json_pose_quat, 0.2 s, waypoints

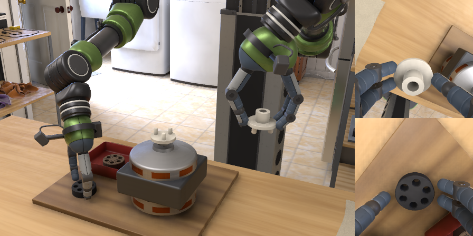R 716 -42 37, 0 0 -100, -57 -82 -1, 60, tips 0 -39 146, 12 38 147, -12 38 147. L 625 305 236, 0 0 -100, 50 -87 0, 42, tips 0 30 145, 12 -29 147, -12 -29 147. Base. Camera 1234 519 504, -78 -49 -39, -54 84 1
{"right": {"position": [0.716, -0.042, 0.037], "rotation": [0.003, -0.954, 0.300, 0.000], "gripper": 0.060, "thumb": [0.000, -0.039, 0.146], "index": [0.012, 0.038, 0.147], "middle": [-0.012, 0.038, 0.147]}, "left": {"position": [0.625, 0.305, 0.236], "rotation": [0.000, -0.966, -0.258, 0.001], "gripper": 0.042, "thumb": [0.000, 0.030, 0.145], "index": [0.012, -0.029, 0.147], "middle": [-0.012, -0.029, 0.147]}, "base": [0.000, 0.000, 0.000]}

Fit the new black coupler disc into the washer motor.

{"right": {"position": [0.716, -0.042, 0.028], "rotation": [0.003, -0.954, 0.300, -0.001], "index": [0.012, 0.039, 0.147]}, "left": {"gripper": 0.027, "thumb": [0.000, 0.022, 0.144], "index": [0.012, -0.023, 0.145], "middle": [-0.012, -0.022, 0.145]}}
